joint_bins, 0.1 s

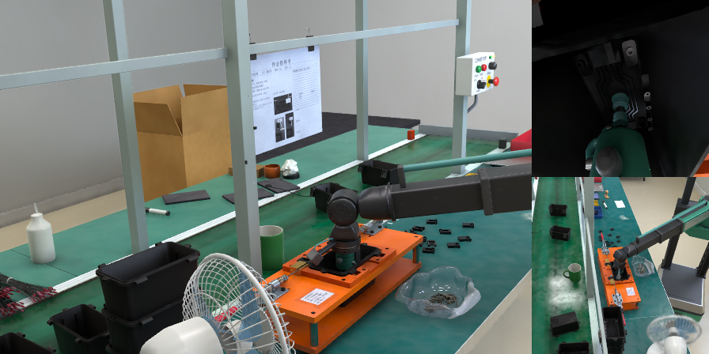R joints 39 81 152 160 0 -81 -66, 659 -489 23, 0 0 -100, 46 -89 0, 0. Torso joints 585. Camera 1320 589 643, -39 -88 -27, -91 42 -5

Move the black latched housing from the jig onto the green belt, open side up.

128 129 128 128 128 127 128 0 128
